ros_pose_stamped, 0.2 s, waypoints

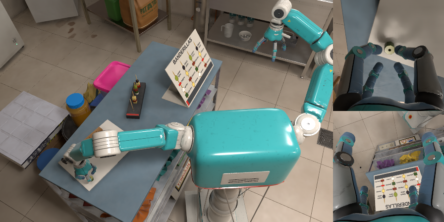R 439 -204 436, 0 0 -100, 0 100 0, 126, tips 0 -73 123, 72 0 123, 0 72 123, -72 0 123. L 9 725 65, 1 0 -100, 89 46 0, 33, tips 0 23 123, 24 0 123, 0 -23 123, -23 0 123. Base. Camera -608 288 1313, 62 2 -78, -3 -100 -5
right_pose: {position: {x: 0.4387, y: -0.2045, z: 0.4356}, orientation: {x: 0.000, y: -1.000, z: -0.001, w: 0.001}}
right_gripper: {position: 0.1261}
right_thumb: {thumb_x: 0.0000, thumb_y: -0.0726, thumb_z: 0.1232}
right_index: {index_x: 0.0724, index_y: 0.0000, index_z: 0.1233}
right_middle: {middle_x: 0.0000, middle_y: 0.0724, middle_z: 0.1233}
right_ring: {ring_x: -0.0724, ring_y: 0.0000, ring_z: 0.1233}
left_pose: {position: {x: 0.0088, y: 0.7250, z: 0.0651}, orientation: {x: 0.522, y: 0.853, z: 0.000, w: 0.004}}
left_gripper: {position: 0.0331}
left_thumb: {thumb_x: 0.0000, thumb_y: 0.0231, thumb_z: 0.1233}
left_index: {index_x: 0.0236, index_y: 0.0000, index_z: 0.1233}
left_middle: {middle_x: 0.0000, middle_y: -0.0235, middle_z: 0.1231}
left_ring: {ring_x: -0.0235, ring_y: 0.0000, ring_z: 0.1231}
base: {forward: 0.0000, left: 0.0000, turn_left: 0.000}

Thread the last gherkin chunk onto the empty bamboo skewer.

right_pose: {position: {x: 0.4394, y: -0.2036, z: 0.4351}, orientation: {x: 0.000, y: -1.000, z: 0.000, w: 0.000}}
left_pose: {position: {x: 0.0098, y: 0.7214, z: 0.0252}, orientation: {x: 0.521, y: 0.853, z: 0.000, w: 0.007}}
left_gripper: {position: 0.0222}
left_thumb: {thumb_x: 0.0000, thumb_y: 0.0171, thumb_z: 0.1233}
left_index: {index_x: 0.0169, index_y: 0.0000, index_z: 0.1234}
left_middle: {middle_x: 0.0000, middle_y: -0.0185, middle_z: 0.1231}
left_ring: {ring_x: -0.0185, ring_y: 0.0000, ring_z: 0.1231}
base: {forward: -0.0003, left: 0.0001, turn_left: 0.000}
